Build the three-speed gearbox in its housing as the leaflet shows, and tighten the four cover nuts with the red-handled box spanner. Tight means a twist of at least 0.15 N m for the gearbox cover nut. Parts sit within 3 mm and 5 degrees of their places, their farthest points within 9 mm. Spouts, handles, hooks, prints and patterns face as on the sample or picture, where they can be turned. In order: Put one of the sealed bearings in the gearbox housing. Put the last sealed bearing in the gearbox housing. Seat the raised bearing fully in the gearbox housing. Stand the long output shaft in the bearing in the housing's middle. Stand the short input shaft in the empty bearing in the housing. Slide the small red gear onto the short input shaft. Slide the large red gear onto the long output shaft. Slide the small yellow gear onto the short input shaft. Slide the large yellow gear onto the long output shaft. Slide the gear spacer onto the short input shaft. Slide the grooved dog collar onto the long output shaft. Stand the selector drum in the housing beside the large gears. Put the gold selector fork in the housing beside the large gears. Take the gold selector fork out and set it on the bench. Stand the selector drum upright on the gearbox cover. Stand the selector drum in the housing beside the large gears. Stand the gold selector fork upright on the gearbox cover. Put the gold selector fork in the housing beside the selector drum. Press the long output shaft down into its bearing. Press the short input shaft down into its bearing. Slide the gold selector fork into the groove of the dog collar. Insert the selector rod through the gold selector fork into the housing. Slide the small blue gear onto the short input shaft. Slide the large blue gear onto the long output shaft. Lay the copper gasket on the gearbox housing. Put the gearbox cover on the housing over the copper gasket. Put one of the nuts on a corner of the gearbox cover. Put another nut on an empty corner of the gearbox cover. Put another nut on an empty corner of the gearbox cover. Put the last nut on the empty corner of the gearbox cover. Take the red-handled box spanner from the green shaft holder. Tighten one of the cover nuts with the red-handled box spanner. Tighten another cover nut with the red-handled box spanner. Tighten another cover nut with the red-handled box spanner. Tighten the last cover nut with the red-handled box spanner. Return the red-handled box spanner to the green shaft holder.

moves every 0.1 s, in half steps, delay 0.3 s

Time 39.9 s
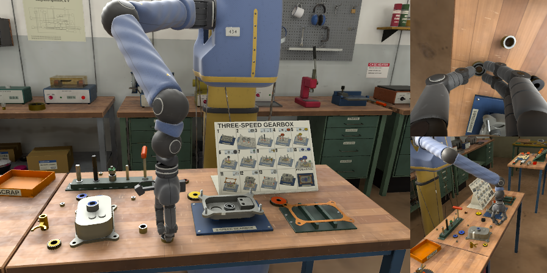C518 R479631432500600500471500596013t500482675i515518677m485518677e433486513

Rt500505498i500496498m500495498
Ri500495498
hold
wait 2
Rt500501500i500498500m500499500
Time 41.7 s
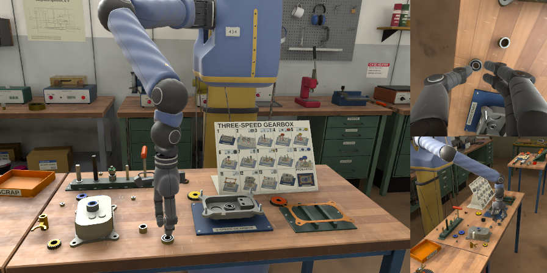C518 R479623432500600500469500595022t500476677i515520678m485521678e430481514

hold
hold
hold
hold
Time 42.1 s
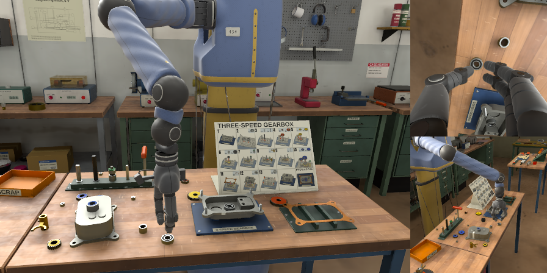C518 R479623432500600500468500595020t500478676i515520678m485521678e430480514

hold
hold
hold
hold
R501502502
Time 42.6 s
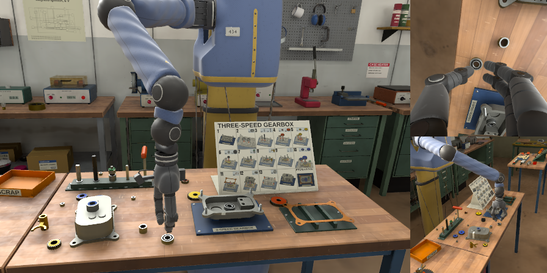C518 R479623432500600500468500595019t500478676i515520678m485521678e430480514

R503506501
R503508501
R502506499
R502506499
R502506499
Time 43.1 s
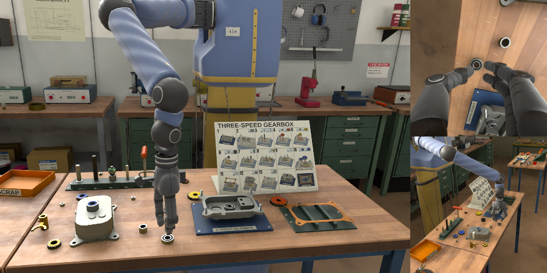C518 R479624432500600500468500595019t500478676i515520678m485521678e431481514

R503508501
R503508501
R502508499
R500508500
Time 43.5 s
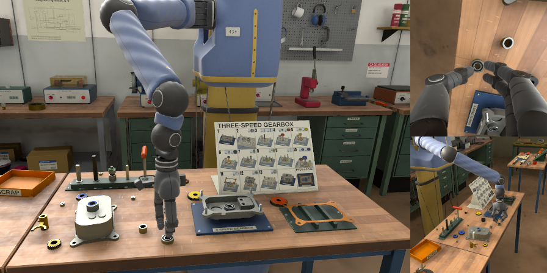C518 R479626431500600500468500595019t500478676i515520678m485521678e432483514

R501508502
R502508503
R502508503
R502508503
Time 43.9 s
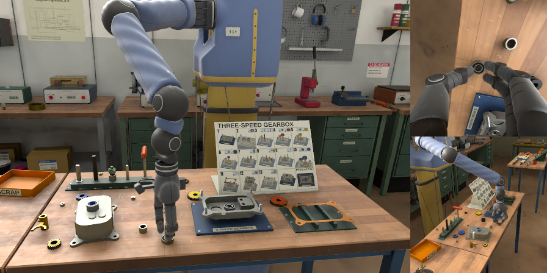C518 R479629431500600500468500595019t500478676i515520678m485521678e433485513

R501506502
R502494503t500499501
hold
Rt500498501
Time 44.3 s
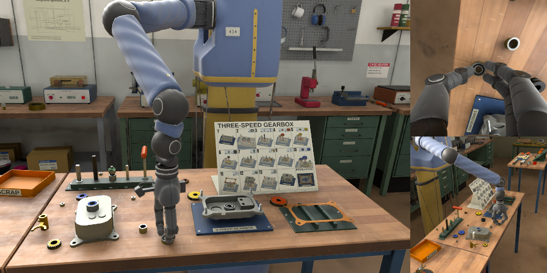C518 R480631430500600500468500595019t500479676i515520678m485521678e434486513

R501498502t500499500
hold
hold
Rt500505500i500495500m500495500
hold
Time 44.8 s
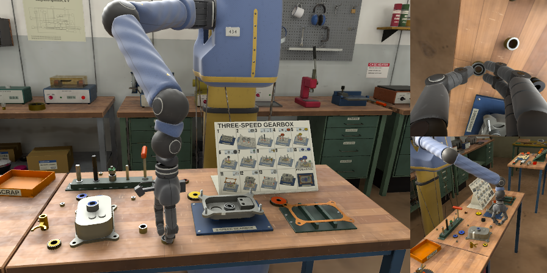C518 R479631430500600500468500595020t500478677i515520678m485521678e433486513

Ri500495500
Rt500505500i500500499m500495500
Rt500505500i500501500m500500499
Rt500504500m500501500
R502500503t500502499i500498500m500497499
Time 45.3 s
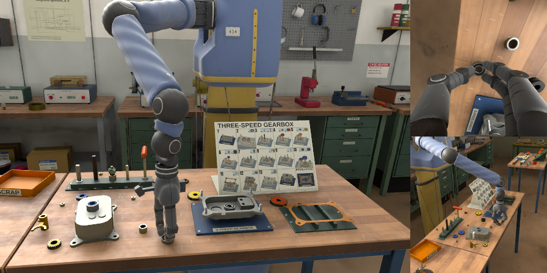C518 R479630431500600500468500595013t500482677i515517678m485517678e434486513

Rt500505497i500493498m500492498
Rt500509496i500490497m500489497
R502498503t500510495i500490496m500489496
hold
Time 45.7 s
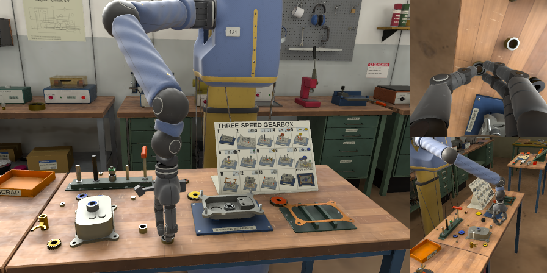C518 R480630430500600500468500595010t500485676i515518678m485517678e434486513

hold
R502484503
R504470509500502500500
R511452536500508500500t500508497i500493497m500492497
R524444570500516500500
R547444591500522500500
R567452600502526499500t500510496i500492497m500491497
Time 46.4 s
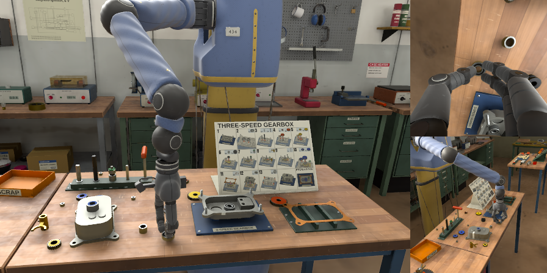C518 R480627432500600500469500595010t500484676i515517678m485516678e432484514

R589460593504530500500t500511496m500490497e497496502
R605466578504530500500i500491497e521498491
R611474557503524501500m500490496e542504480
R602488536503518501500e553514475
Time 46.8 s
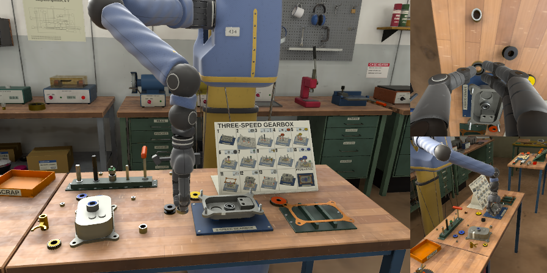C518 R491616451500600499486501599010t500484676i515516678m485516678e421478518

R569514522e545526481
R530532507502504499500e528530489
R509534503i500492497m500491496e516528495
R502524503t500508497i500494498m500493498e507520500
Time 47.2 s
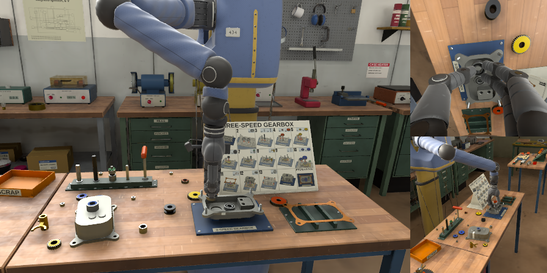C518 R512613462500600501502499600010t500483677i515516678m485516678e428479515

R501508502e503508501
Rt500509496m500493497
Rt500508497
hold
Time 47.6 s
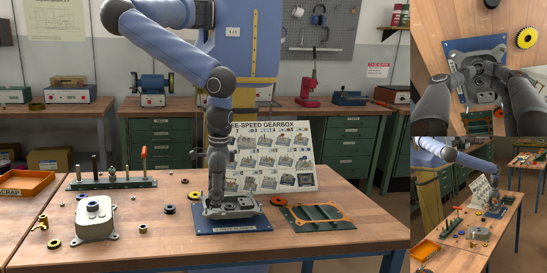C518 R514619462501600502504498600010t500483677i515516678m485516678e432483514

hold
R504504502t500510496i500493497m500491497
R506510501t500517493i500488495m500487495
R504510502t500520491i500485494m500484494
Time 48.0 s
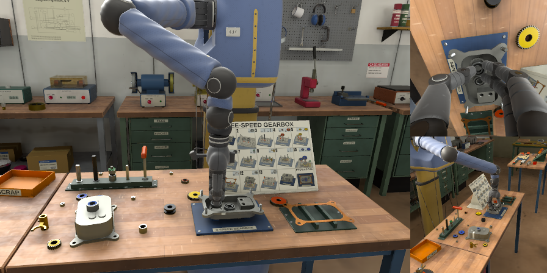C518 R514619462501600501503499600010t500483677i515516678m485516678e432483514

R502508503m500484493
R502506503
R501506502
R503506501
